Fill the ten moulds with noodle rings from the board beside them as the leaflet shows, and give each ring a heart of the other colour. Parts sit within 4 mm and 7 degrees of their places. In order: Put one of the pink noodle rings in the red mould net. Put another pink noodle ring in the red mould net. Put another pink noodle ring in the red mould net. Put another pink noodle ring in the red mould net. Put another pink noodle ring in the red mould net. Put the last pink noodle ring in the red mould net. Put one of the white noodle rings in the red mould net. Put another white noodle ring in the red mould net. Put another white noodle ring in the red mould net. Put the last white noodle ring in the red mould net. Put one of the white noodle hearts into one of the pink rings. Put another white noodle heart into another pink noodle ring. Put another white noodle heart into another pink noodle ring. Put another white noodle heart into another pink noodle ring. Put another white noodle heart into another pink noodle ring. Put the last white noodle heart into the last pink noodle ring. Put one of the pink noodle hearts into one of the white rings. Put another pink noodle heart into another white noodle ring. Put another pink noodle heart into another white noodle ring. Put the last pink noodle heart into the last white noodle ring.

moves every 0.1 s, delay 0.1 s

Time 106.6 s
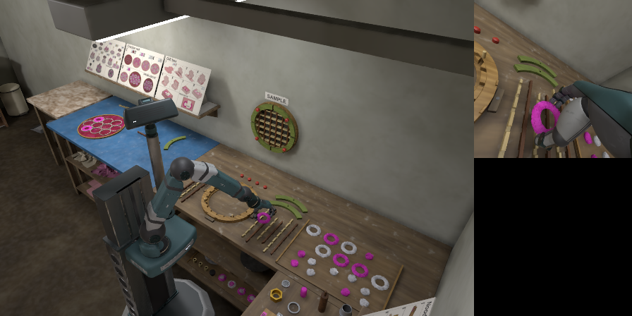C536 R524819566500600500592500540066t515507624i524587625m507588625e436710525

R487499517500496501500
R493499510
hold
R499500502
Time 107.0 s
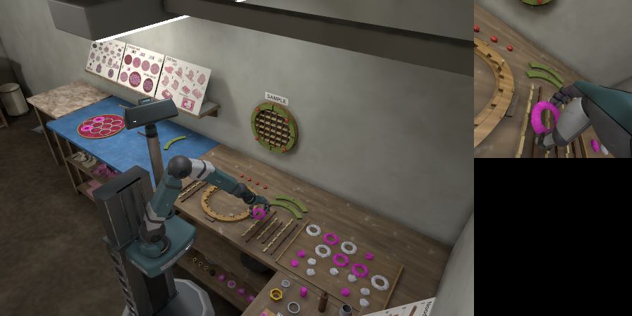C536 R520819571500600500590500543066t515507624i524587625m507588625e435709526

hold
hold
B499500500
B496500500
B493500500
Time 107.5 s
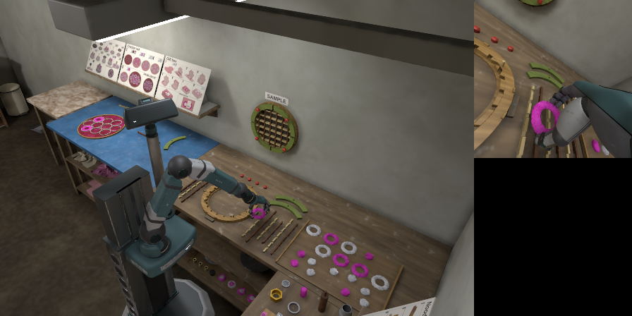C536 R520819571499600500590500543066t515507624i524587625m507588625e434709526

B489500501
B484500502
B480500502
R499499500500500499500 B476500503
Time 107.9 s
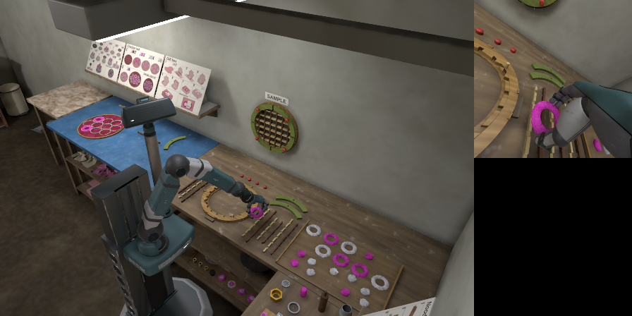C536 R516819574499600500590500543066t515507624i524587625m507588625e429709530

B472500503
B469500503
B465500503
R500500500 B462499503
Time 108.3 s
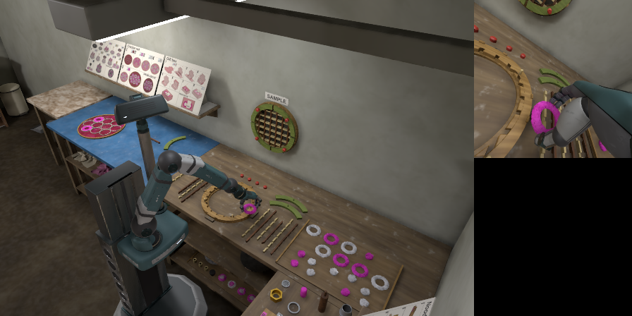C536 R506819582500600500590500543066t515507624i524587625m507588625e418709538

B458499503
B455499502
B451500500
B448500500
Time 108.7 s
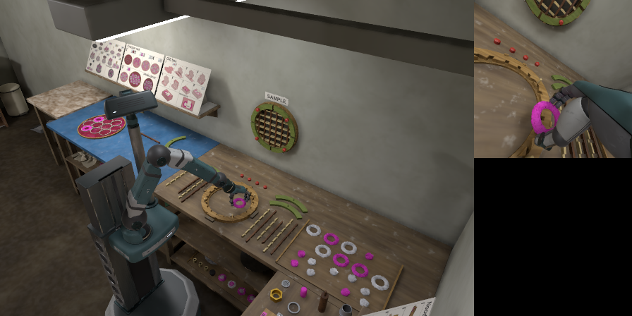C536 R490819594500600500590500543066t515507624i524587625m507588625e403709550

B445499501
B443499502
R500500500 B440500499
B438500498
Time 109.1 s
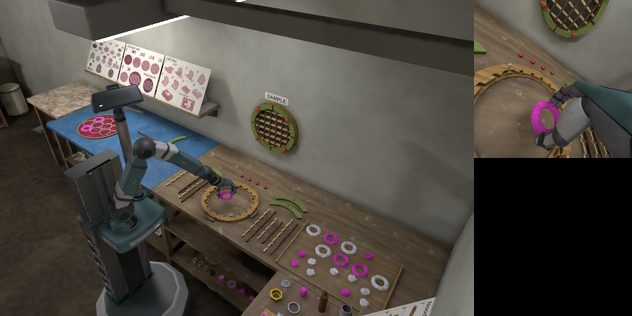C536 R471819609500600500590500544066t515507624i524587625m507588625e383709566

B436500500
B433500501
B431500500
B430500500
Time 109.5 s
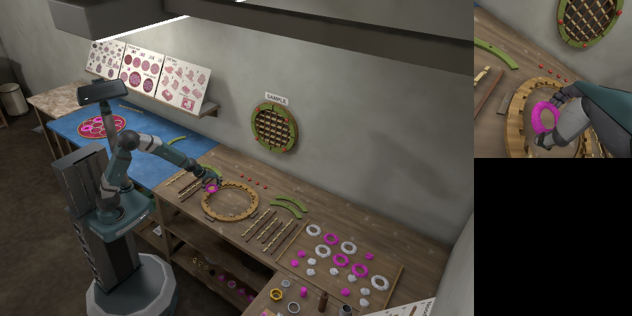C536 R448819626500600500590500544066t515507624i524587625m507588625e360709583

B428500500
B427500501
B426500501
Rt502511500 B425500501
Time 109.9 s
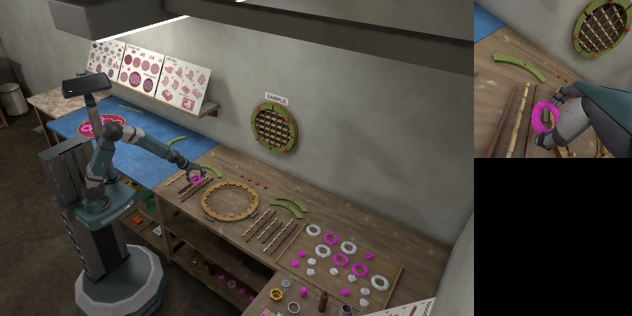C536 R423819646500600500590500544066t515507624i524587625m507588625e335709602

B424500500
B424500500
B424500501
B424500501
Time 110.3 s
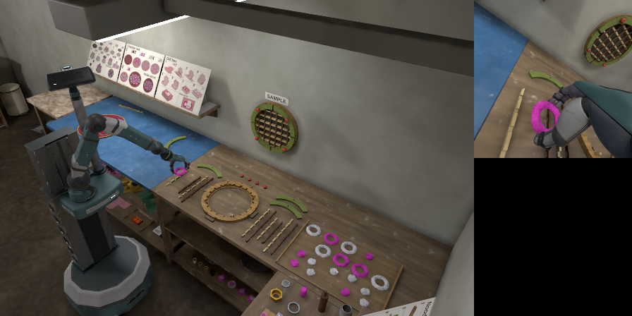C536 R397819666500600500590500544066t516507624i524588625m507588625e309709623

B425500501
B425500500
B426500500
Rt500510500 B426500500
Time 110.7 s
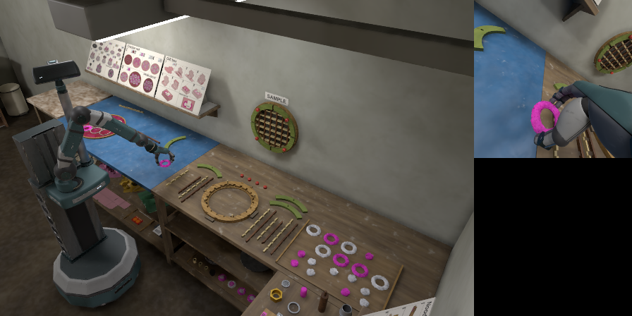C536 R371819686500600500590500544066t516507624i524588625m507588625e283709642

B427500501
B428500501
B430500501
B432500500
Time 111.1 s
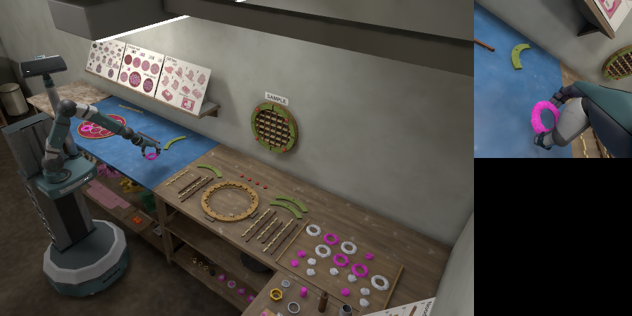C536 R345819705500600500590500544066t516507624i524588625m507588625e258709661

B434500500
B436500501
B439500501
B441500500
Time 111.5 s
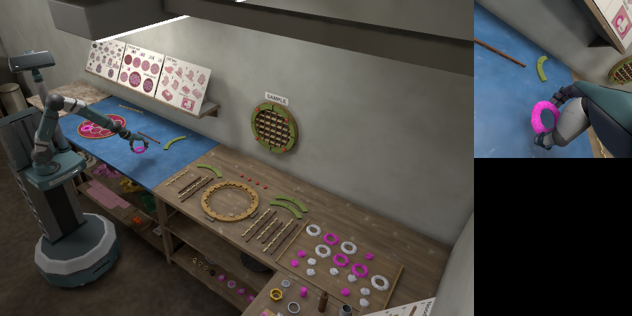C536 R323819722500600500590500544066t516507624i524588625m507588625e235709678

Rt499511500 B444500500
B446500501
B449500501
B453500500
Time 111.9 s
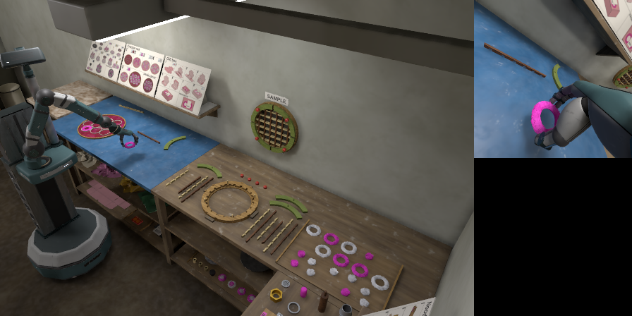C536 R303819737500600500590500544066t514507625i524588625m507588625e216709692

B456500500
B459500500
B462500500
B466500500
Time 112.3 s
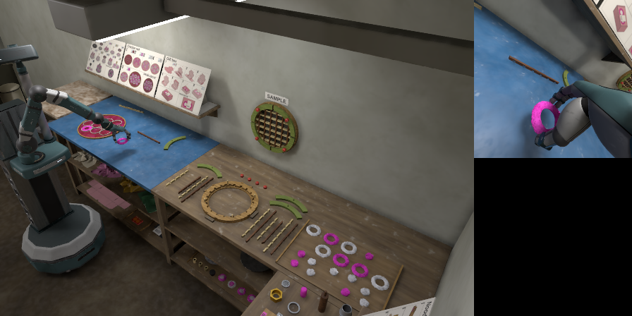C536 R288819749500600500590500544066t514507625i524588625m507588625e202709703

B470500500
B474500500
B478500500
B481500501
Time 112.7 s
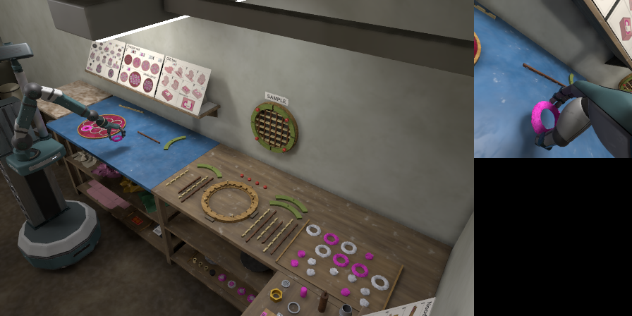C536 R278819756500600500590500544066t514507625i524588625m507588625e193709710

B485500500
Rt501510500 B489500500
B494500500
hold
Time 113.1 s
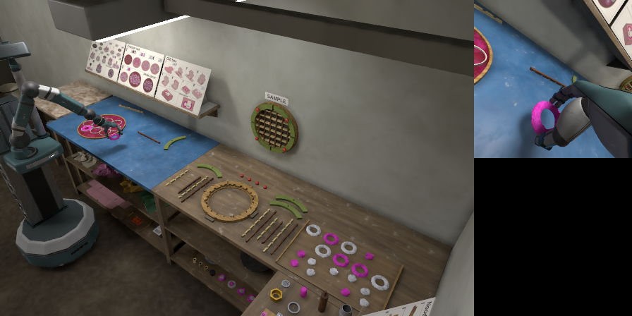C536 R273819760500600500589500545066t514507625i524588625m507588625e188709713

hold
hold
hold
R497500504500499500500
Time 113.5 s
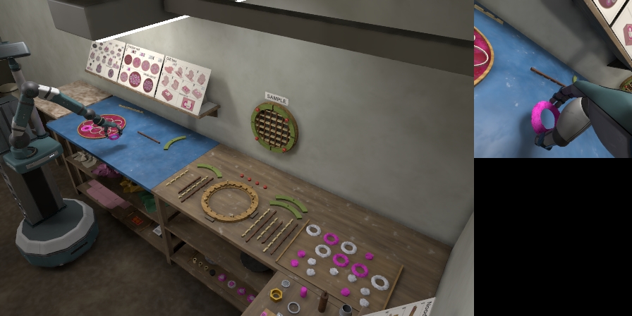C536 R273819760500600500589500545066t514507625i524588625m507588625e188709713

R493500509500497500500
R487501517500495500500
R482502525500494500500
R477502533500492500500
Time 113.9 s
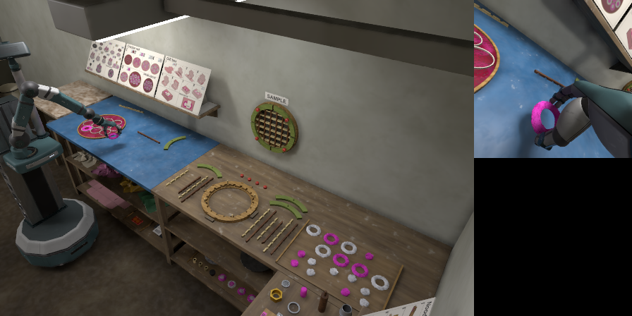C536 R268819767500600500586500550066t514507625i524588625m507588625e187709715

R472502539500490500500
R469503543500489500500
R468503544500489501500
R468503545500489501500
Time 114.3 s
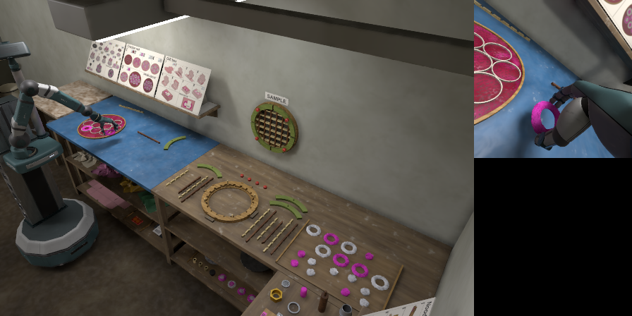C536 R257820781500600500579500562066t514507625i524588625m507588625e184709721

R467503545501489500500t502510500m499496500
R467503545501489500500
R467503545500489500500
R467503545500489500500
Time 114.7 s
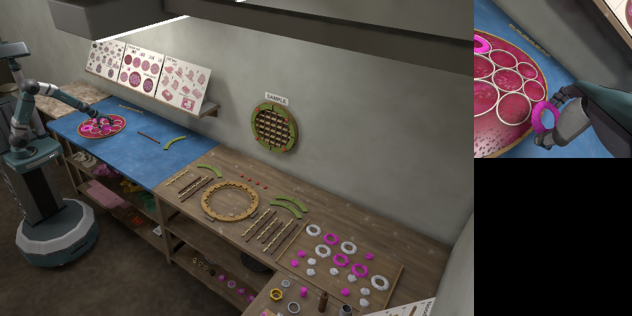C536 R242822802500600499566500575066t516507625i524588625m506588625e182711728

R467503544501490500500
R467503544501490500500
R468504544500490501500
R469506542500491501500
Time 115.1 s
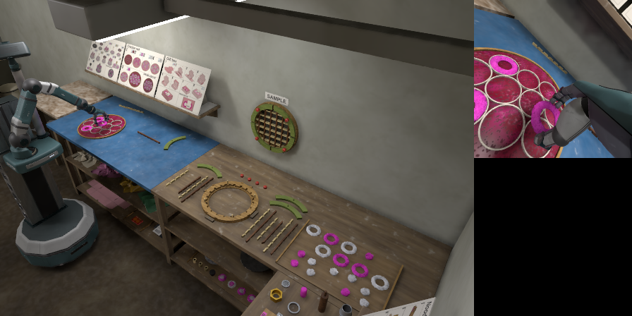C536 R230823818500600500555500584066t516507625i524588625m506588625e179715737

R471507539501492500500t500511500m500496500
R475508532501493500500
R481509525501495500500
R487509516501497500500
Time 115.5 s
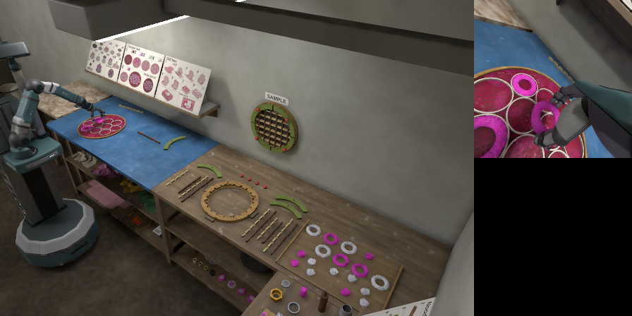C536 R219827833500600499545501589066t515507625i524588625m506588626e178720745

R493508508
R496504503
R498502501
R500500500500500500500
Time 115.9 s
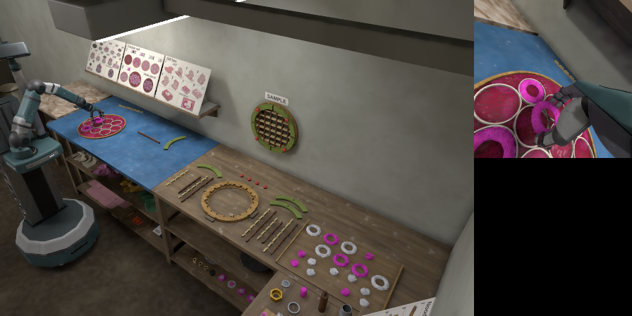C536 R216829836500600500543500590066t515507625i524588625m506588626e177721747

R500500500t499510499
R500499500
R500495500
R500491500
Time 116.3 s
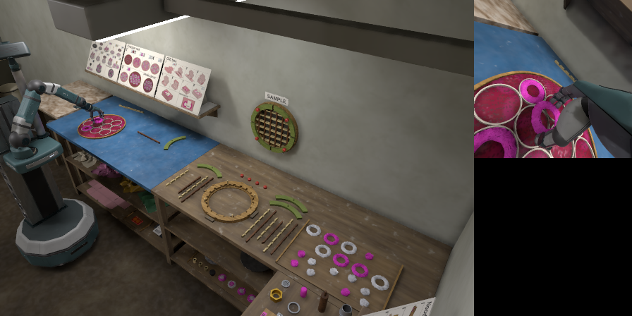C536 R216829836500600500543500590066t514507624i524588625m506588626e177721746

R500490499
R500491499
R500494500
hold
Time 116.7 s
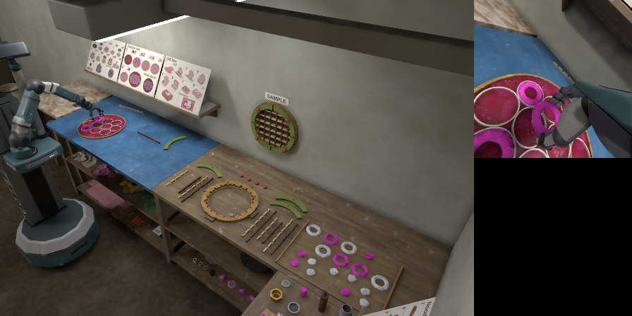C536 R216825836500600500543500590066t514507624i524588625m506588626e177719745

hold
hold
B496500501
B487500501
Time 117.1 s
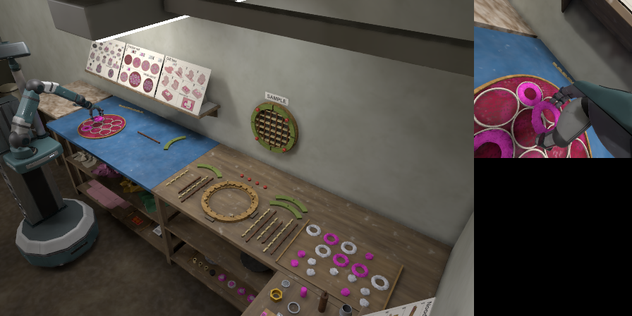C536 R216825836500600500543500590066t514507624i524588625m506588626e176719745

B479500500
B480500500
Rt502510500
hold
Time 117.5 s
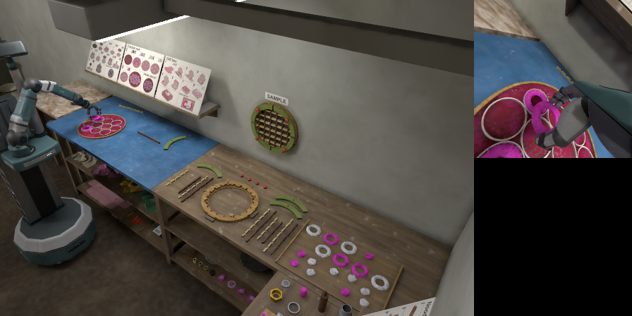C536 R209825841500600500543500590066t514507624i524588625m506588626e170719750

hold
hold
hold
hold
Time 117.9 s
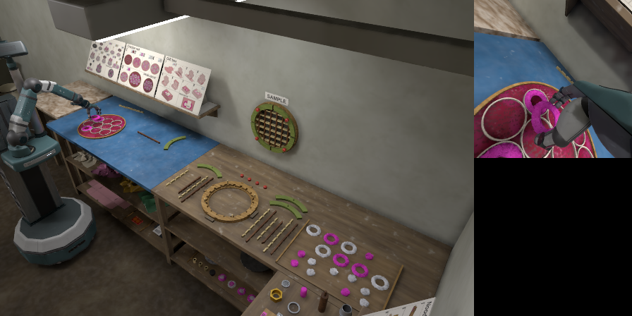C536 R210825841500600500543500590066t515507624i524588625m506588626e171719749

hold
hold
R501502497
R503504494500501500500
R505506491500502500500
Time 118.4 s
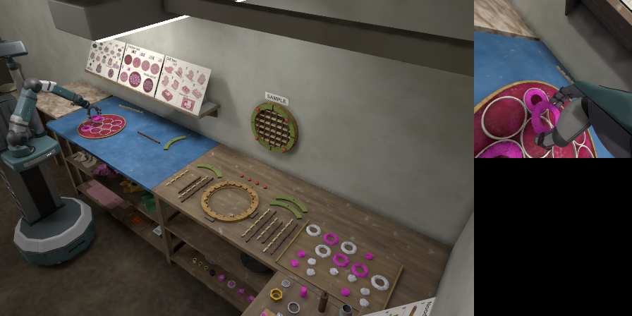C536 R211826839500600500544500590066t515507624i524588625m506588626e171719749

R506508488500502500500
R504508490
R503505494500501500500t500510500
R502503497
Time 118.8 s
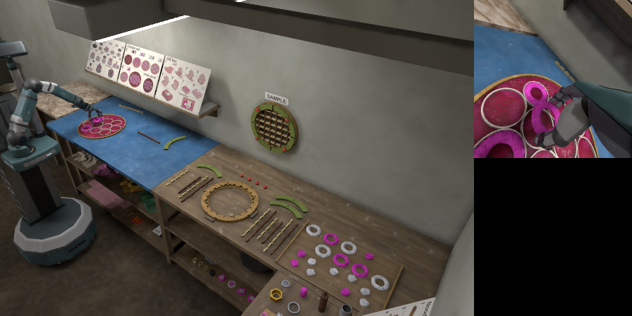C536 R213829836500600500546500589066t515507624i524588625m506588626e172719749

hold
hold
hold
R500504499
R501509499
